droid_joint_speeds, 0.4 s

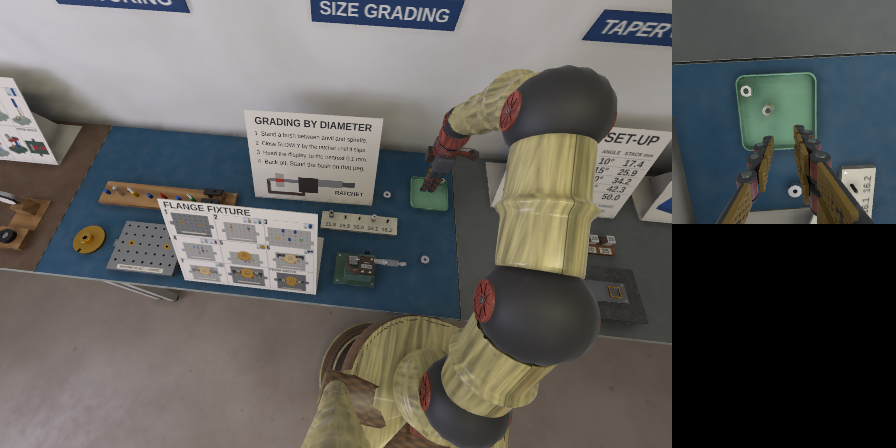R joints -5 29 32 82 1 38 -95, 639 57 89, -1 1 -100, -99 -16 1, 26. Torso joints 272. Camera 38 209 941, 40 11 -91, 27 -96 0

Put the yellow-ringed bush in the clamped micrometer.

[0.11, 0.10, -0.05, -0.12, 0.00, 0.08, -0.10, 0.80, 0.000]
